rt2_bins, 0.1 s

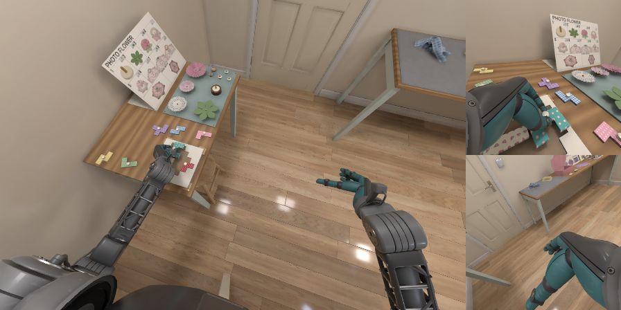R 451 -247 1047, 40 60 -69, 60 -74 -30, 96, tips 15 -12 123, 21 106 124, 4 106 125, -13 107 122. L 460 400 828, 61 -12 -78, -20 -98 0, 4, tips 16 -33 125, 16 -59 126, 7 -44 68, -10 -41 60. Base. Camera 215 17 1575, 37 12 -92, 30 -95 0

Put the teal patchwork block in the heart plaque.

0 128 128 128 128 128 128 0 128 128 128 128 128 128 128 128 128 128 128 128 128 128 126 129 128 127 255 128 128 128 128 128 128 128 128 128 128 128 128 128 128 128
